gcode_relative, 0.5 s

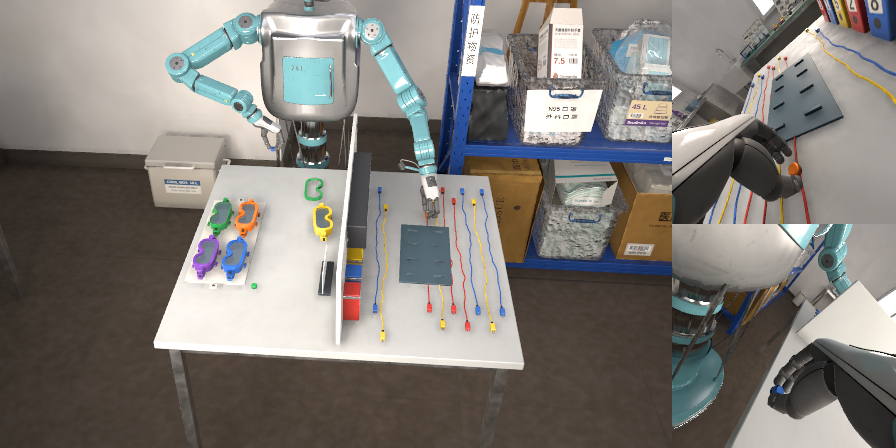R 259 -132 93, 0 0 -100, 7 100 0, 12, tips 16 33 124, 21 60 126, 4 60 125. L 566 470 27, 0 0 -100, -93 -37 0, 30, tips 15 -24 124, 21 -70 125, 4 -69 125. Base. Camera 2602 260 1483, -80 -5 -60, -6 100 1

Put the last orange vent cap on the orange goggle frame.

T1 G91 G1 X0.0 Y0.0 Z0.0 A0.0 B0.0 C0.0 S0.0
T2 G91 G1 X-0.2 Y0.1 Z-9.6 A0.0 B0.0 C0.0 S14.7
T2 M100 (thumb) 0.5 -6.7 0.0
T2 M100 (index) 0.0 9.4 0.1
T2 M100 (middle) 0.0 9.4 0.1
